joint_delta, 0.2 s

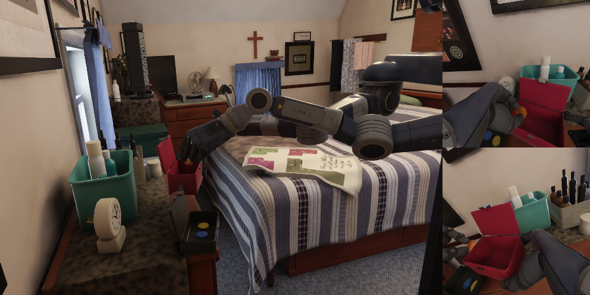R joints -8 81 90 54 -17 -74 -19, 735 -248 1028, 29 80 -53, 94 -34 0, 79, tips 15 0 125, 23 100 126, 6 90 125, -10 43 56, -22 42 51. L joints -40 83 35 29 -51 -53 57, 742 -159 1105, 33 -46 -83, -92 -37 -16, 3, tips 15 -34 124, 16 -61 125, 6 -44 67, -10 -41 60, -22 -40 55. Torso joints 580. Camera 859 604 1365, -25 -92 -29, -96 28 -5

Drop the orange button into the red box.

R499500500501501499500485t503536498i500491502m500482497r500500500l501499500 L489478494506495530534497t500497499i500503499m500500500r500500500l501501499
